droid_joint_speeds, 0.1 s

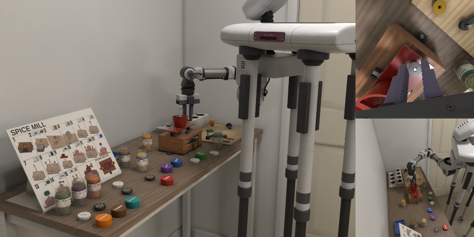R joints 58 96 -84 127 -81 92 -94, 616 37 141, 0 0 -100, -29 -96 0, 21. Torso joints 688. Base. Camera -942 1361 620, 76 -61 -23, -63 -78 0

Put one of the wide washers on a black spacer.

[-0.01, -0.01, -0.03, -0.01, -0.03, -0.01, -0.01, 1.00, 0.000, 0.000, 0.000, 0.00]
